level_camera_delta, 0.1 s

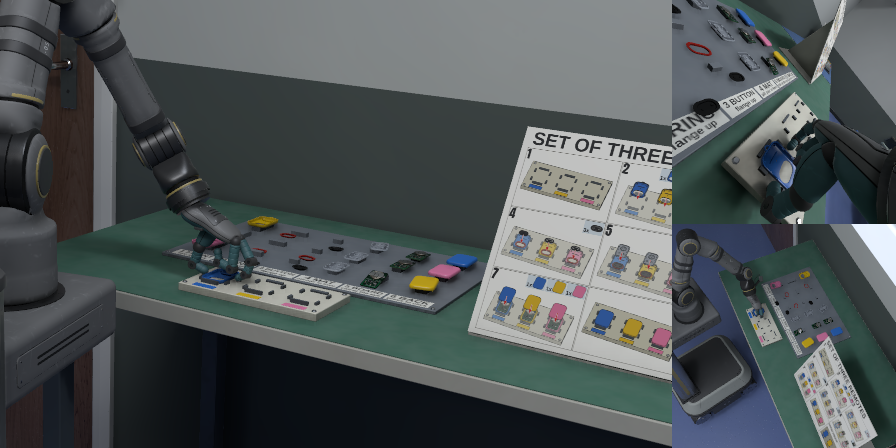R -138 499 1564, 0 100 0, 89 0 -46, 30, tips 12 10 91, 13 69 91, 5 37 57. Base. Camera 503, 1 25 97, 100 -6 0

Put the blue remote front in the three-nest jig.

R500500500500500500502t501499500i500503500m500500505
